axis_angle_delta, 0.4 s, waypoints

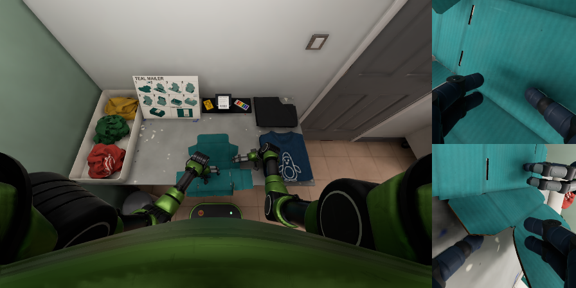R 431 -129 60, -4 86 -50, -19 49 85, 44, tips 0 -32 146, 12 30 146, -12 30 146. L 348 18 35, 3 -53 -85, -29 81 -51, 45, tips 0 32 145, 12 -30 147, -12 -30 147. Base. Head 0 65. Camera 92 -1 1022, 43 0 -90, 0 -100 0

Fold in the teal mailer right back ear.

right position: -1.4 0.3 1.0; rotation: -0.29 0.96 -0.03 3.2; gripper: 4.3; thumb: 0.0 0.1 0.0; index: 0.0 0.0 0.0; middle: 0.0 0.0 0.0
left position: -0.4 0.2 -0.8; rotation: -0.63 0.78 0.04 0.2; gripper: 6.6; thumb: 0.0 2.0 0.2; index: 0.0 -0.1 0.0; middle: 0.0 -0.1 0.0
base: 0.0 0.0 0.0
head: 0.0 -0.1
